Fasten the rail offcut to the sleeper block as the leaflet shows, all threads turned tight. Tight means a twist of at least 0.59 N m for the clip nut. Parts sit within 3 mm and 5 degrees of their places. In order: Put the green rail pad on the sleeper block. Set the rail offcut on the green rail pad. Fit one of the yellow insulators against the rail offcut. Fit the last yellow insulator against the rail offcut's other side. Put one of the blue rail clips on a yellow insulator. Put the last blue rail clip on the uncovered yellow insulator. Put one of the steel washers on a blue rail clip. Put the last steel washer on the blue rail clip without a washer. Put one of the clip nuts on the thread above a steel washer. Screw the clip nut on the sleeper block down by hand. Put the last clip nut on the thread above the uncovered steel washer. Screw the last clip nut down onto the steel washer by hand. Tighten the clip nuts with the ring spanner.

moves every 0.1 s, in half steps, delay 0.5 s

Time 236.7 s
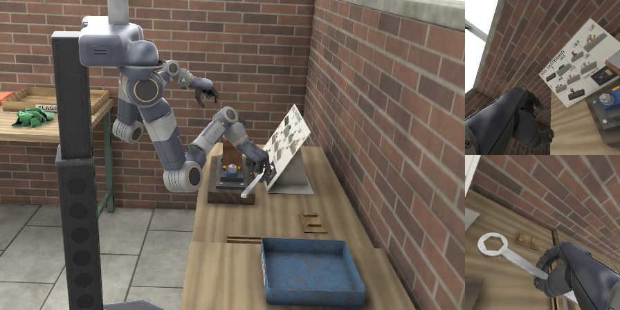C521 R529663635507600495595492471014t515532625i524561625m507561625r490542556l478542551e468643579 L480630753527591531408534479027t515482624i515425625m506456574r490460566l479461560e403645695

R499482526497468501500
R499486526496466499500
R498488528496466499500
R498488528497466501500
R500490529497466501500
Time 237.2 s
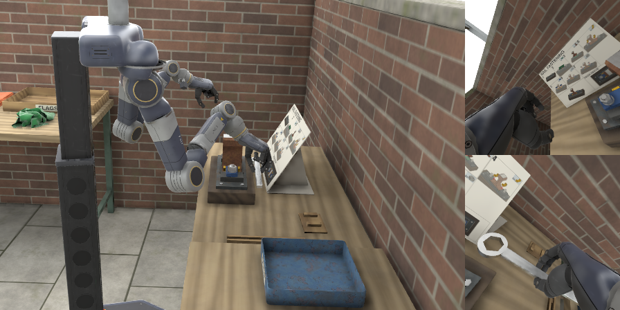C521 R528657642508599493600492503014t515532625i524561625m507561625r490542556l478542551e470642578 L480630753527591531408534479027t515482624i515425625m506456574r490460566l479461560e403645695

R500494529496466499500t503521493m498490496r500501500
R499496531496466499500e521488497
R497498529497466501500e523488498
R498502528496468502500
R499506526494468501500
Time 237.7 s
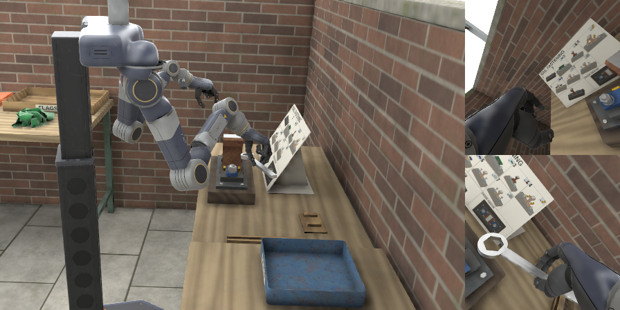C521 R529655650510599492593493535014t515532625i524561625m507561625r490542556l478542551e473640579 L480630753527591531408534479027t515482624i515425625m506456574r490460566l479461560e403645695

R499506526496466499500
R498510521496468499500
R499512516497472501500
R499510509497478501500
R498506503497486501500
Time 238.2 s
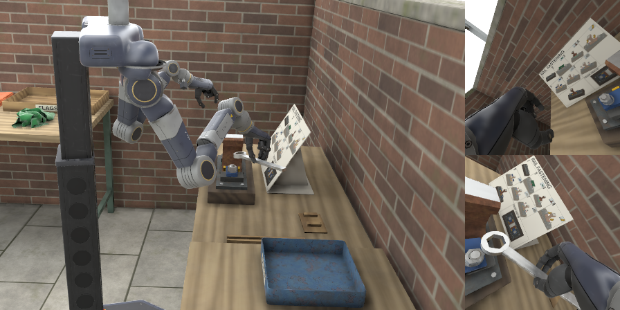C521 R529656658512599491579496561014t516531625i524561625m505561625r490543556l478542551e478638579 L480630753527591531408534479027t515482624i515425625m506456574r490460566l479461560e403645695

hold
R497496501
hold
Rt501521493
hold
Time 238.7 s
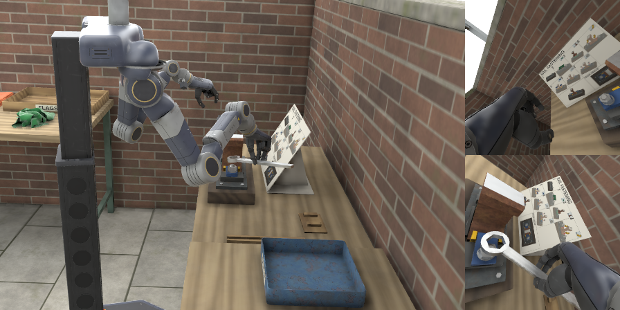C521 R529660664514598490558500582014t516531625i524561625m505561625r490543556l478542551e481636579 L480630753527591531408534479027t515482624i515425625m506456574r490460566l479461560e403645695

hold
hold
R497502498500494500500
R496508499500492500500
R497510498500494500500
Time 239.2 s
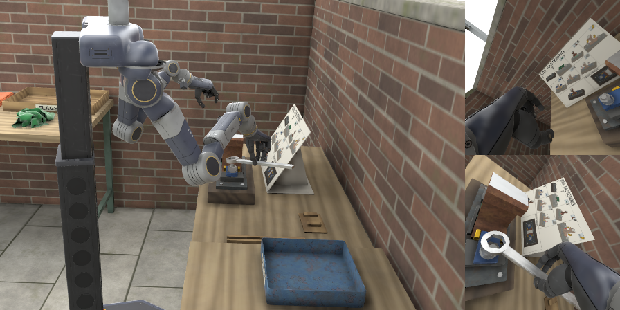C521 R529660665514598490557500582014t516531625i524561625m505561625r490543556l478542551e481635579 L480630753527591531408534479027t515482624i515425625m506456574r490460566l479461560e403645695

R497510498
R498512496
R498512496
R502506494
R504500493502500501500t500521492m500491496
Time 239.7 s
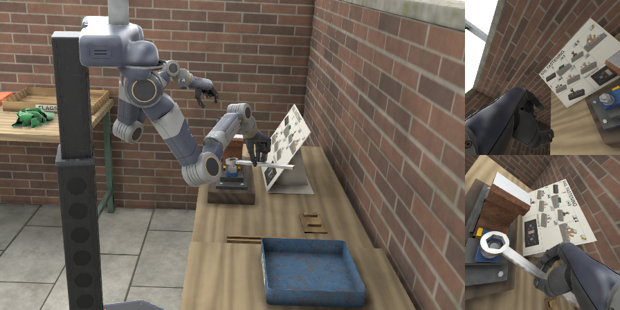C521 R529661665515598490554500584014t515531625i524561625m505561625r490543556l478542551e481636579 L480630753527591531408534479027t515482624i515425625m506456574r490460566l479461560e403645695

R507506493506500506500
R506514492510500514500
R503518492510500517500
R502516494510500514500
R503516495509500511500
